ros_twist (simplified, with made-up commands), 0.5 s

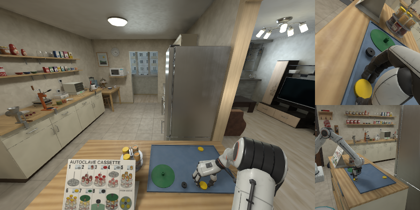R 518 -169 27, 0 0 -100, 17 99 0, 48, tips 21 30 177, 34 99 178, 9 99 178, -14 57 94, -30 55 84. Base. Camera 35 155 819, 93 0 -37, 0 -100 0

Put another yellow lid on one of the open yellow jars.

twist: {linear: {x: 0.050, y: 0.112, z: 0.111}, angular: {x: 0.00, y: 0.00, z: -0.10}}
gripper: {position: 0.031}
thumb: {thumb_x: 0.001, thumb_y: 0.007, thumb_z: -0.001}
index: {index_x: -0.001, index_y: -0.004, index_z: -0.002}
middle: {middle_x: 0.000, middle_y: -0.004, middle_z: -0.001}
ring: {ring_x: 0.000, ring_y: 0.000, ring_z: -0.016}
little: {little_x: 0.000, little_y: 0.002, little_z: -0.013}
cmd_vel: {linear: {x: 0.000, y: 0.000}, angular: {z: 0.000}}
